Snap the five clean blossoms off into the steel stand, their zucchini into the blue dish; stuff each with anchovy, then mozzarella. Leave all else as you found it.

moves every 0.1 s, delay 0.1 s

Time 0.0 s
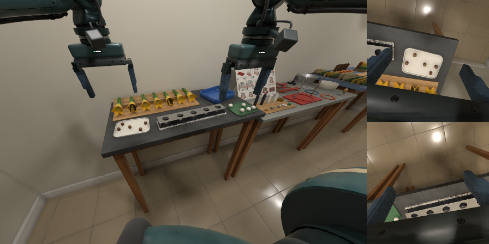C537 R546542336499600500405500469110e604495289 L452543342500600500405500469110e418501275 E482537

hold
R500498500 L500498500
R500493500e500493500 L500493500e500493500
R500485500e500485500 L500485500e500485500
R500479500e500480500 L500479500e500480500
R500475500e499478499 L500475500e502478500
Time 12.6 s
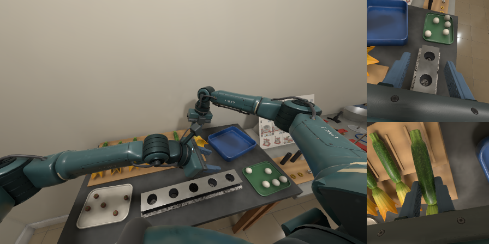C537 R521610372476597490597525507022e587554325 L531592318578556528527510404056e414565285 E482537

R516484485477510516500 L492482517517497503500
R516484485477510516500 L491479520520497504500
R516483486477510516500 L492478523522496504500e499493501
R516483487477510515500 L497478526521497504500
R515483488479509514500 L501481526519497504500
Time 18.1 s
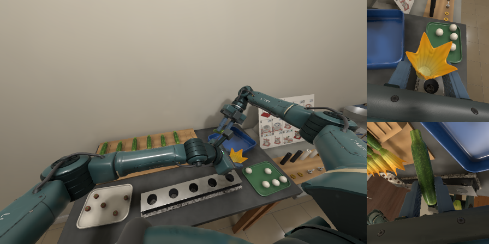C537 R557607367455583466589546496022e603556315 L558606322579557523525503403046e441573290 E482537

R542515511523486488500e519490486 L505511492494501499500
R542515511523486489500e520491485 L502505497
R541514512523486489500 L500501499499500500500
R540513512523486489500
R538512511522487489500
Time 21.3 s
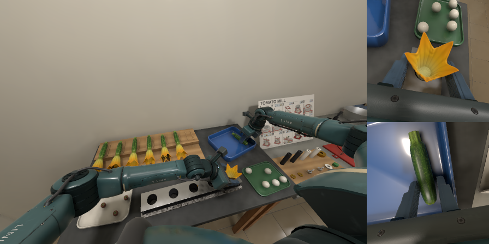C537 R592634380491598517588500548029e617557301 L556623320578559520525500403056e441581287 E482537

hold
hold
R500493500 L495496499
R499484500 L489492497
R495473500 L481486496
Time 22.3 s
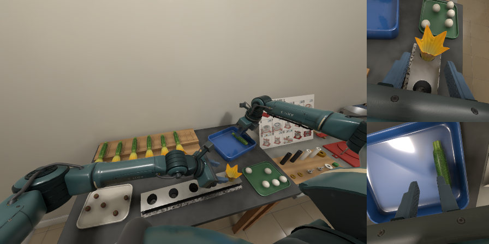C537 R577619379492598517589500545036e615553304 L538610318578558524526505404056e420574285 E482537

R439494495500505500500 L452469510517498503500
R440494494500504500500 L452468510517497503500
R439493494499504500500 L452468510517497503500
R438493495499505500500 L451468510517497503500e461481475
R439493495500505500500 L451468511517497503500e463479473
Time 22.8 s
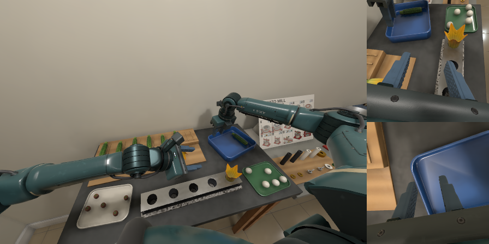C537 R544615376494598517593500537036e600555317 L511592323573551546530536412056e397565273 E482537

R440494494500505500500 L453469510517498502500e466481470
R440494495499504500500 L458472508515498502500
R440493495499504500500e454498519 L463475507513498502500
R445493495500504500500e456496515 L474482506509498502500
R451495495500504500500 L484489504506499501500
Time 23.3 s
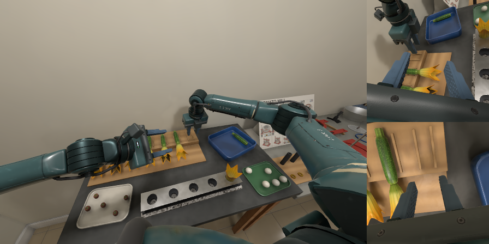C537 R510611373496599516596500529036e576555328 L488577328568539562531561427056e383556259 E482537

R465497497 L493495502
R479498499500501501500
R491499500
R498499500
hold
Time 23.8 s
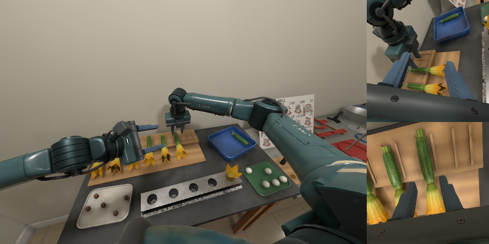C537 R497610372496599516597500525036e567555330 L485575329568537563531564429056e381555257 E482537

R500500500
R500501500
R500505501
R500511502500501500500
R499518503
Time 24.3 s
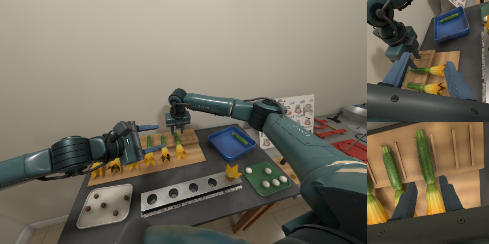C537 R496612372496599516597500525036e567556330 L485575329568537563531563429056e382556257 E482537

R498524504
R499527505
R499526505501501500500
R499520504
R499513502
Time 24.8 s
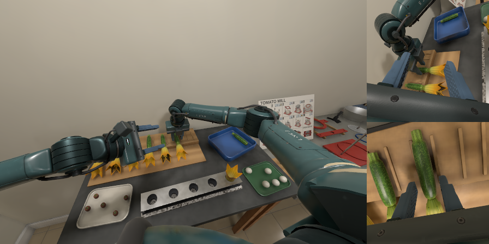C537 R496625375496598517597500524036e564562329 L485575329568537563531563429056e382556257 E482537

R500507501
hold
hold
R500499500500500500494
hold
R500500500500500500494
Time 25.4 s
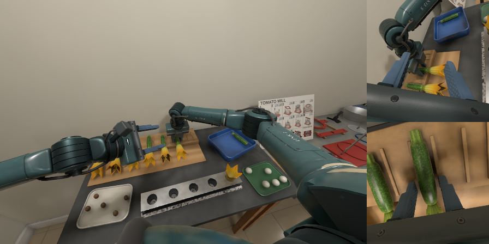C537 R496627375496598517597500524031e563563329 L485575329568537563531563429056e382556257 E482537

R500500500500500500494
hold
R500500500500500500494
hold
R500500500500500500494
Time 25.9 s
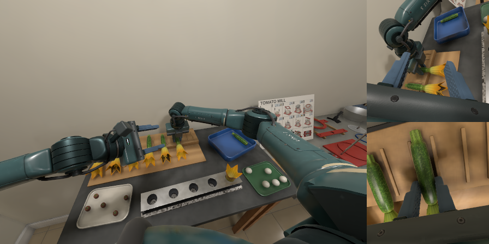C537 R496627375496598517597500524023e563563329 L485575329568537563531563429056e382556257 E482537

hold
R500500500500500500504
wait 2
R500493499
R501485498499500500500
R503475496497501502500
R504470494495503504500
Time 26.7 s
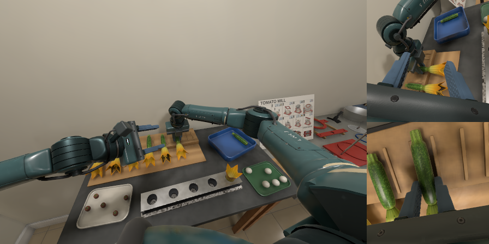C537 R496623374496599516597500524022e565560329 L485575329568537563531563429056e382556257 E482537

R507474492491504506500 L502500500
R509484490486505509500 L505500501
R512488488482508512500 L509500503
R515487486479509514500 L513500504
R516485485478510515500 L518500504
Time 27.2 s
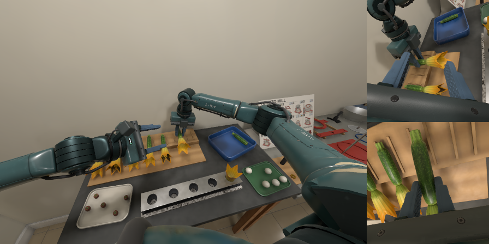C537 R501611368479598493597521510022e575560328 L488575329568537563531563429056e384557261 E482537

R515484485477510516500 L522500505
R515484485477510516500 L525500507e519507522
R515484486477509515500 L527500508e522506523
R515483487477509515500 L527500507e522507521
R515483488478509515500 L523500505e520508517
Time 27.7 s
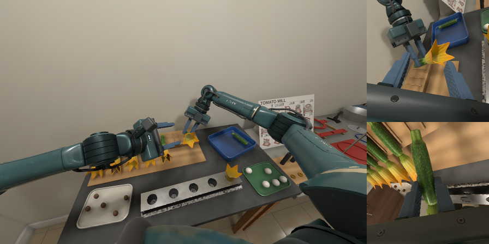C537 R509603360448576462585547477022e587565322 L501575333568537563531563429056e395562272 E482537

R513485490482508513500 L518500504e516506513
R510488492486506510500 L514499504501499500500e513502511
R506492494490504507500 L510499503
R503495497494502504500 L506500501500500500500
R502498499497501502500
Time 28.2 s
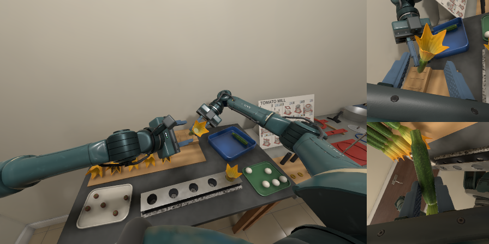C537 R515596356430552451571553454022e593568318 L510575335567537564532564430056e401563277 E482537

L501500500
R500500500
L500500500
hold
hold
hold
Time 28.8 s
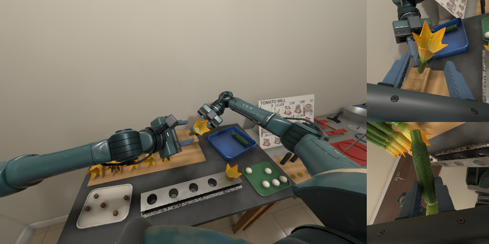C537 R515596356429550451570553452022e593568318 L510575335568537564532564430056e401563278 E482537

L499500499
hold
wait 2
L506501504
L513503509499500499500
L520506516
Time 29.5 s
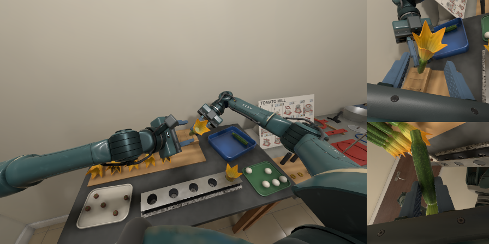C537 R515596356429550451570553452022e593568318 L513575336568537564532563429056e404564279 E482537

L524508520499501500500
L521508517
L514506512
L506504506
hold
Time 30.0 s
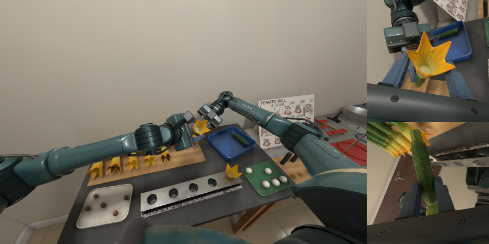C537 R515596356429550451570553452022e593568318 L521579344568537563531562428056e413565284 E482537

hold
L500500500500500499497
L500500500500500499496
L500500500500500500500
L500499500500500500497
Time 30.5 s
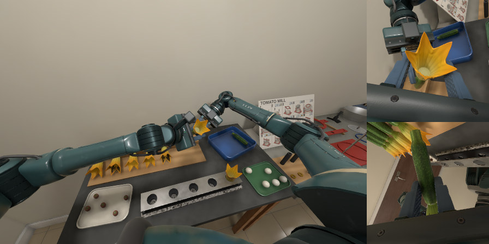C537 R515596356429550451570553452022e593568318 L522579344569537563532562429052e413566284 E482537

hold
L500500500500500500497
hold
L500500500500500500497
hold
hold
L500500500500500500496
L500500500500500500508
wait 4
L500499498
L500496496
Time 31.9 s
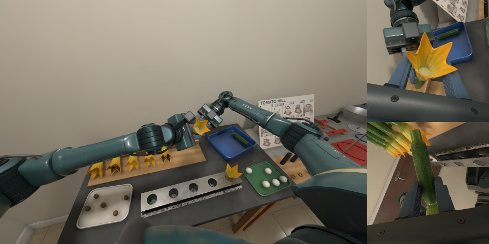C537 R515596356429550451570553452022e593568318 L522579344569537563532562429046e413566284 E482537

L502491493e498493501
L502489491
L504492488498500500500
R500501500 L506497485495501499500
R501505503501499499500 L510509483491502499500
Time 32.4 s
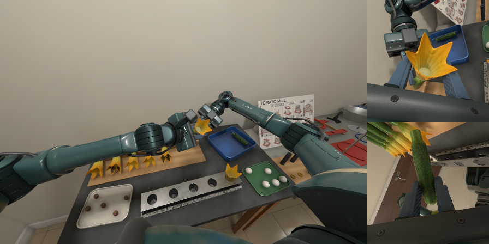C537 R515596356429550451570553452022e593568318 L523575339569538562532561427046e413564285 E482537

R504509507502499498500 L513523482486503498500
R512510508506497497500 L516536478481503497500
R521510507510494495500 L518542473478504496500e509513500
R532511507515491493500 L520544470476505496500
R541514509519489491500 L519542471476505496500
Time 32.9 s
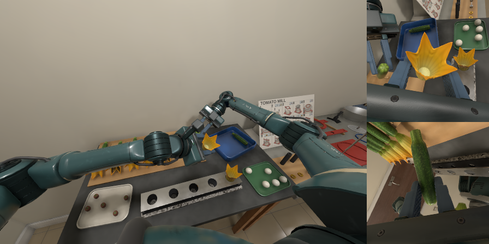C537 R522601359436560452577553464022e594566318 L531592327575551542529532410046e418570285 E482537

R547516511521488489500 L516536476480504497500
R550516512522487488500 L513529480484503498500
R551516512523486488500 L509519486489502498500
R551516513524486488500 L505511492494501499500
R551515514523486488500 L502505497
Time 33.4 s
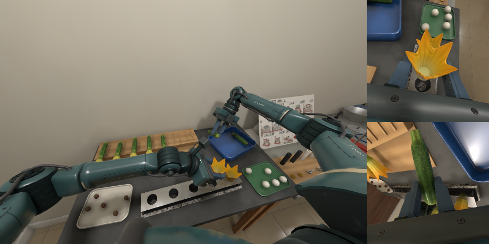C537 R549610365461587471591542505022e605561313 L538607316579557521525501403046e422576285 E482537

R551515514523486488500 L501501499499500500500
R549514514523487489500 L500500500
R546512513522488490500
R539510511518490491500
R530508509514492493500
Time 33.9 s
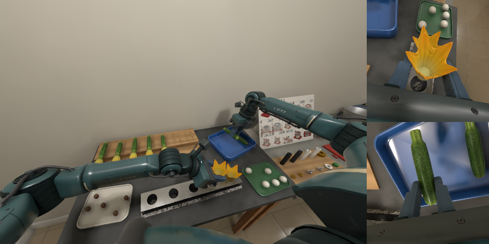C537 R578618373486599507590510542022e617557301 L539608315579558520524500403046e422576285 E482537

R520505507510494495500
R513502504506496497500
R506501501
R502501500501500499500
R500500500
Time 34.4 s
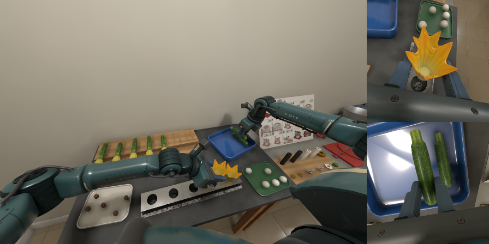C537 R584619375491598517588500548022e620556298 L539608315579558520524500403046e422576285 E482537

hold
R499500500
R499504500 L498504500
R500508500 L496509500
R500516500499500501500 L495516500
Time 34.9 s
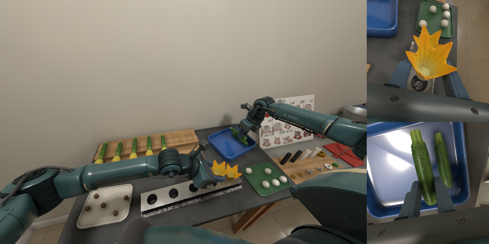C537 R584622375491598517588500548022e619556298 L538611315579558520524500403046e422577284 E482537

R500522501 L495521500
R499525501 L496522500
R499523501 L498520500500501500500e500504498
R500517500 L499516500
R501511500500500500510 L500511500500500500510
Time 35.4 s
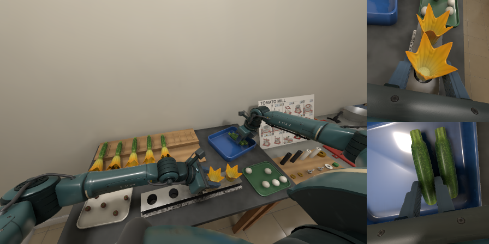C537 R584633376491598516588501548022e618560299 L536620315580557519524500403046e421580282 E482537

R500505500500500500507 L500507499
L500502500
hold
hold
hold
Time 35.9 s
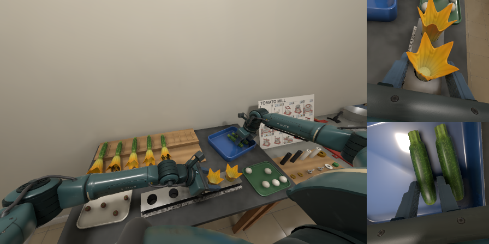C537 R584634376490598516588501548029e617561300 L536622315579558519524500403056e421581281 E482537

hold
hold
hold
R500494500 L495496499
R500486500 L489491497
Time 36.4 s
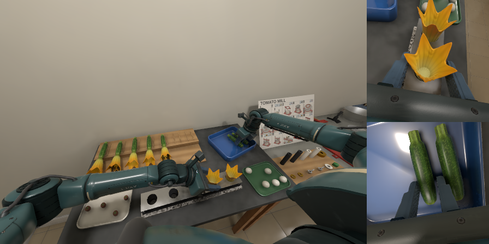C537 R584633376491598516588501548029e617560299 L536622315579558519524500403056e420581281 E482537

R497475500 L480486495
R491469499 L473481493
R478474497500501500500 L467478494501500500500
R464483496500502500507e493497510 L463476496504499501500
R452491495500503500500 L456476500508498502500
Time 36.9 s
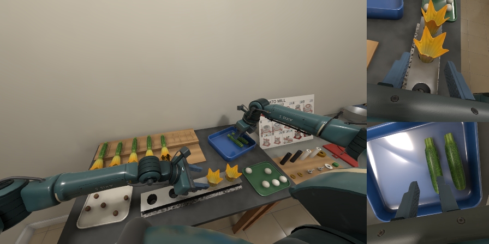C537 R572620374491598516589501546036e617557301 L517610312578558523525504403056e405574276 E482537

R445494494500503500500 L450475504512498502500e458476475
R443495493499503500500 L448474505514498502500
R442495494499504500500 L448474505514498502500
R443495494500504500500 L448474505514498503500
R444495494500503500500 L448474505514498503500e469474459
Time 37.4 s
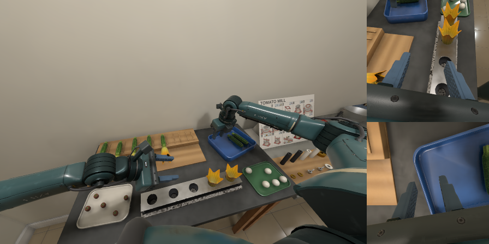C537 R544617371492598516592500540036e604562312 L491597315575553539528528408056e383562258 E482537

R444496493500503500500 L448474505514497502500e473474456
R443495494500503500500 L447474505514497502500
R443495494499503500500 L447473505514498502500
R443495494500503500500 L448473505514498503500
R443495494500503501500 L453476504514498503500
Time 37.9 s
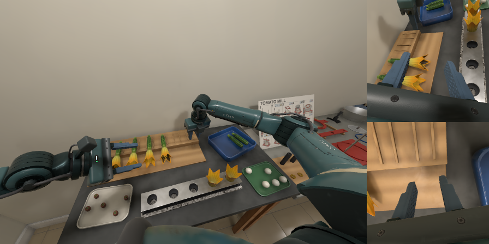C537 R509615368494598516594500534036e582565324 L459581318570542558531555422056e372550232 E482537

R443495494500503501500 L460479504512498502500
R443495494500503500500 L471486503508499501500
R443495494500503500500 L483491502505500501500
R443495494500504500500 L492496501
R444495494500504500500
